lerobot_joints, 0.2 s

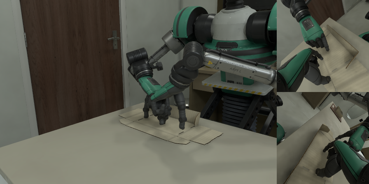R joints 47 37 -41 113 70 -76 -42, 465 -52 16, 18 0 -98, 0 100 0, 42, tips 13 8 124, 14 86 125, 6 43 69, -10 41 62, -22 40 56. L joints 66 32 -53 94 80 -83 -39, 505 53 36, 1 11 -99, -1 99 11, 41, tips 15 -8 125, 15 -85 126, 6 -43 74, -10 -40 66, -21 -39 59. Torso joints 182. Base. Camera 1052 521 319, -65 -72 -25, -74 67 -3
{"right_j1.pos": 47.1, "right_j2.pos": 36.9, "right_j3.pos": -41.0, "right_j4.pos": 112.6, "right_j5.pos": 70.0, "right_j6.pos": -76.3, "right_j7.pos": -42.4, "right_grip.pos": 44, "right_thumb_x.pos": 12.5, "right_thumb_y.pos": 7.6, "right_thumb_z.pos": 124.2, "right_index_x.pos": 13.9, "right_index_y.pos": 85.7, "right_index_z.pos": 124.8, "right_middle_x.pos": 6.4, "right_middle_y.pos": 43.3, "right_middle_z.pos": 69.4, "right_ring_x.pos": -10.2, "right_ring_y.pos": 40.9, "right_ring_z.pos": 61.7, "right_little_x.pos": -21.8, "right_little_y.pos": 40.1, "right_little_z.pos": 55.5, "left_j1.pos": 66.4, "left_j2.pos": 31.8, "left_j3.pos": -52.8, "left_j4.pos": 94.4, "left_j5.pos": 80.2, "left_j6.pos": -83.1, "left_j7.pos": -39.5, "left_grip.pos": 43, "left_thumb_x.pos": 14.6, "left_thumb_y.pos": -8.0, "left_thumb_z.pos": 124.6, "left_index_x.pos": 15.2, "left_index_y.pos": -85.5, "left_index_z.pos": 125.5, "left_middle_x.pos": 6.4, "left_middle_y.pos": -43.3, "left_middle_z.pos": 73.8, "left_ring_x.pos": -9.8, "left_ring_y.pos": -40.4, "left_ring_z.pos": 66.2, "left_little_x.pos": -20.9, "left_little_y.pos": -39.1, "left_little_z.pos": 59.2, "t1.pos": 182.5, "forward.pos": 0.0, "left.pos": 0.0, "turn_left.pos": 0.0}

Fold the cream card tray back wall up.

{"right_j1.pos": 46.1, "right_j2.pos": 36.7, "right_j3.pos": -41.7, "right_j4.pos": 110.5, "right_j5.pos": 69.6, "right_j6.pos": -75.4, "right_j7.pos": -44.0, "right_grip.pos": 28, "right_thumb_x.pos": 15.5, "right_thumb_y.pos": 13.6, "right_thumb_z.pos": 124.2, "right_index_x.pos": 14.9, "right_index_y.pos": 79.8, "right_index_z.pos": 124.9, "right_middle_x.pos": 6.4, "right_middle_y.pos": 43.3, "right_middle_z.pos": 68.2, "right_ring_x.pos": -10.2, "right_ring_y.pos": 40.9, "right_ring_z.pos": 60.7, "right_little_x.pos": -20.8, "right_little_y.pos": 40.1, "right_little_z.pos": 54.5, "left_j1.pos": 70.9, "left_j2.pos": 26.1, "left_j3.pos": -52.9, "left_j4.pos": 80.8, "left_j5.pos": 80.1, "left_j6.pos": -83.9, "left_j7.pos": -45.0, "left_grip.pos": 43, "left_thumb_x.pos": 14.4, "left_thumb_y.pos": -7.2, "left_thumb_z.pos": 124.6, "left_index_x.pos": 15.5, "left_index_y.pos": -85.5, "left_index_z.pos": 125.6, "left_middle_x.pos": 6.4, "left_middle_y.pos": -43.3, "left_middle_z.pos": 73.2, "left_ring_x.pos": -9.9, "left_ring_y.pos": -40.7, "left_ring_z.pos": 66.4, "left_little_x.pos": -21.1, "left_little_y.pos": -39.1, "left_little_z.pos": 59.1, "t1.pos": 181.5, "forward.pos": -0.1, "left.pos": 0.0, "turn_left.pos": 0.0}
